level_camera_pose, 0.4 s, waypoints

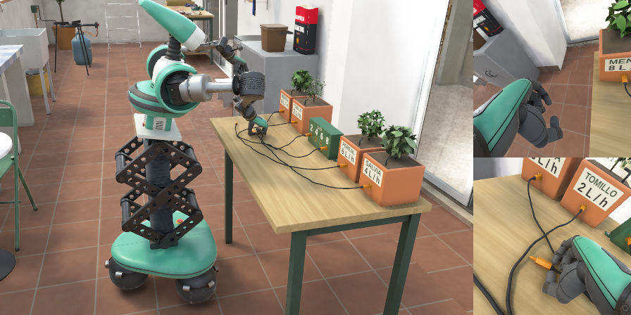R 105 761 1907, -10 98 20, 90 0 44, 5, tips 18 33 106, 18 62 109, 6 43 74, -10 40 66, -21 39 60. L 37 565 2246, 15 98 -14, -64 -1 -77, 12, tips 18 -28 107, 17 -66 108, 7 -43 75, -10 -40 66, -21 -39 59. Base. Camera 758, 1 42 91, 100 -1 0
R526690727490598520590500544005t500500500i500500500m500500500r500500500l500500500 L509641811515598486436499423012t500500500i500500500m500500500r500500500l500500500 B500500500

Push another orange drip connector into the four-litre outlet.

R526691727490598519590501544000t500503500i500492500 Lt500501499i500500501m500500499l499500500
